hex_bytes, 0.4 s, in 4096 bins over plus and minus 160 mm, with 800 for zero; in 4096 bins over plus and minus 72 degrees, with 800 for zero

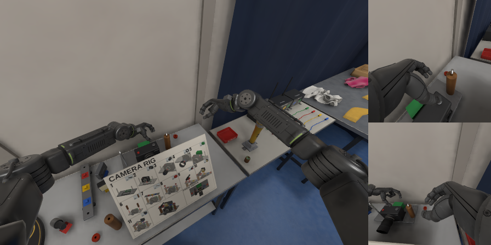R 88 436 499, -66 73 -17, -24 1 97, 20, tips 12 23 105, 20 55 105, 5 56 105, -9 33 56, -19 34 49. L -172 594 514, 51 86 2, -1 3 -100, 52, tips 12 -7 104, 20 -71 105, 5 -71 105, -8 -34 55, -18 -33 49. Base. Camera 1556, 0 70 72, 100 0 0

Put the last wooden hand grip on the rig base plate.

804800802800800800BFF800800800800800800800800800800800800800800800597B2E5DA9268A28CA5A2800800800800800800800800800800800800800800800800800800
